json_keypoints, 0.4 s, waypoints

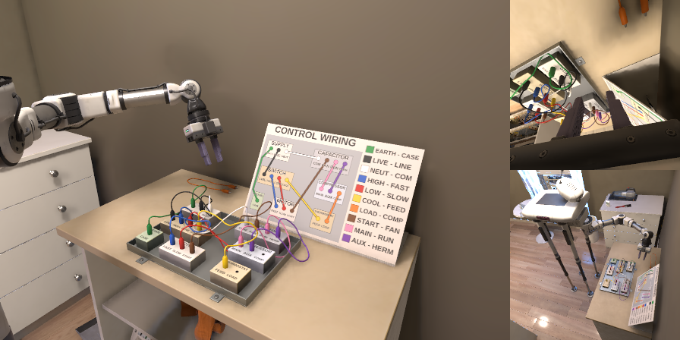R 781 -98 163, -12 -46 -88, 97 -23 -1, 36. Base. Camera -19 -752 560, 78 49 -39, 53 -85 1
{"arm": {"points": [795.1, -42.5, 269.0, 754.3, -91.3, 163.5, 808.3, -104.2, 163.2]}, "base": [0.0, 0.0, 0.000]}

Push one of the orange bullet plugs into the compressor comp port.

{"arm": {"points": [840.2, 14.9, 165.5, 826.7, -75.2, 82.7, 881.6, -66.4, 82.7]}, "base": [-0.1, 0.0, 0.000]}
